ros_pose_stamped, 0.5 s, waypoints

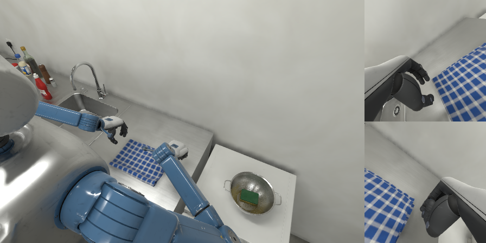R 581 -120 131, 3 0 -100, 100 -1 3, 0, tips 30 63 114, 25 68 177, 9 62 106, -14 57 94, -31 55 85. L 540 232 174, 2 0 -100, -100 0 -2, 45, tips 22 -34 176, 34 -99 178, 9 -100 178, -14 -57 94, -30 -55 85. Camera -10 -437 1149, 63 29 -72, 45 -89 3
right_pose: {position: {x: 0.5805, y: -0.1203, z: 0.1313}, orientation: {x: 0.709, y: 0.705, z: 0.013, w: 0.011}}
right_gripper: {position: 0.0000}
right_thumb: {thumb_x: 0.0299, thumb_y: 0.0627, thumb_z: 0.1141}
right_index: {index_x: 0.0245, index_y: 0.0684, index_z: 0.1770}
right_middle: {middle_x: 0.0089, middle_y: 0.0616, middle_z: 0.1056}
right_ring: {ring_x: -0.0141, ring_y: 0.0568, ring_z: 0.0942}
right_little: {little_x: -0.0314, little_y: 0.0549, little_z: 0.0852}
left_pose: {position: {x: 0.5403, y: 0.2323, z: 0.1736}, orientation: {x: -0.708, y: 0.706, z: -0.008, w: 0.006}}
left_gripper: {position: 0.0445}
left_thumb: {thumb_x: 0.0216, thumb_y: -0.0336, thumb_z: 0.1764}
left_index: {index_x: 0.0341, index_y: -0.0993, index_z: 0.1776}
left_middle: {middle_x: 0.0092, middle_y: -0.0996, middle_z: 0.1777}
left_ring: {ring_x: -0.0140, ring_y: -0.0568, ring_z: 0.0938}
left_little: {little_x: -0.0304, little_y: -0.0552, little_z: 0.0846}

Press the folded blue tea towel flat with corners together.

right_pose: {position: {x: 0.5956, y: -0.0991, z: 0.1063}, orientation: {x: 0.706, y: 0.708, z: 0.016, w: 0.011}}
right_thumb: {thumb_x: 0.0296, thumb_y: 0.0630, thumb_z: 0.1139}
right_index: {index_x: 0.0246, index_y: 0.0683, index_z: 0.1770}
right_middle: {middle_x: 0.0088, middle_y: 0.0613, middle_z: 0.1063}
right_ring: {ring_x: -0.0142, ring_y: 0.0565, ring_z: 0.0945}
right_little: {little_x: -0.0315, little_y: 0.0550, little_z: 0.0852}
left_pose: {position: {x: 0.5400, y: 0.2317, z: 0.1736}, orientation: {x: -0.708, y: 0.706, z: -0.012, w: 0.008}}
left_gripper: {position: 0.0444}
left_thumb: {thumb_x: 0.0214, thumb_y: -0.0329, thumb_z: 0.1765}
left_index: {index_x: 0.0338, index_y: -0.0998, index_z: 0.1776}
left_middle: {middle_x: 0.0093, middle_y: -0.1005, middle_z: 0.1776}
left_ring: {ring_x: -0.0141, ring_y: -0.0570, ring_z: 0.0929}
left_little: {little_x: -0.0299, little_y: -0.0553, little_z: 0.0840}
